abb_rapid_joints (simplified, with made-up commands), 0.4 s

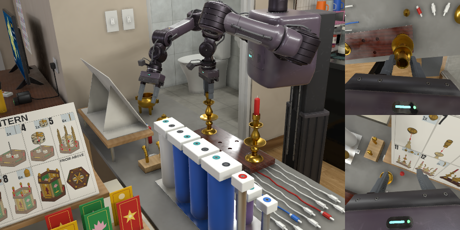R joints 98 54 -104 102 -52 1 -86, 572 -167 214, 35 35 -87, 71 -71 0, 68. L joints 112 -11 -101 103 -70 18 34, 297 -127 219, 0 0 -100, 16 -99 0, 38. Torso joints 740. Base. Camera 665 1242 733, -13 -91 -39, -98 17 -5
T_ROB_R: MoveAbsJ [98.1,54.1,-103.9,102.4,-52.0,0.9,-86.0], v10, fine, tool0;
T_ROB_R: g_MoveTo 67.6;
T_ROB_L: MoveAbsJ [112.2,-10.9,-101.0,103.0,-70.0,17.8,34.1], v10, fine, tool0;
T_ROB_L: g_MoveTo 37.9;
Set_torso [739.6];
Set_base [0.0,0.0,0.0];

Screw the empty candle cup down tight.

T_ROB_L: MoveAbsJ [111.8,-10.9,-100.8,102.9,-70.2,17.5,84.6], v10, fine, tool0;
Set_base [0.0,-0.1,0.0];
